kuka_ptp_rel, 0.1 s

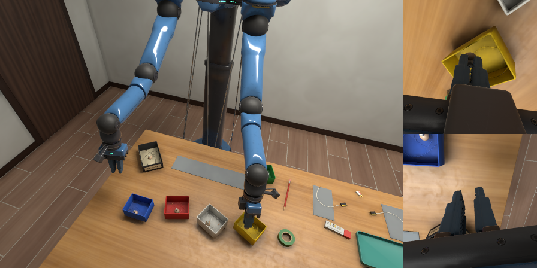R joints -9 55 37 0 -83 168, 743 -109 154, 15 2 -99, 36 -93 3, 18. L joints 21 42 47 0 -71 -87, 693 447 76, 29 11 -95, -87 -38 -31, 7. Torso joints 715. Camera 1126 418 909, -67 -28 -69, -41 91 3

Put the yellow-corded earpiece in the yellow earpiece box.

R: PTP_REL {A1 0.00, A2 0.04, A3 -0.11, A4 0.00, A5 0.06, A6 0.00}
L: PTP_REL {A1 -0.43, A2 -0.64, A3 0.41, A4 -0.08, A5 0.20, A6 -8.86}
L: GRIP(4.7)
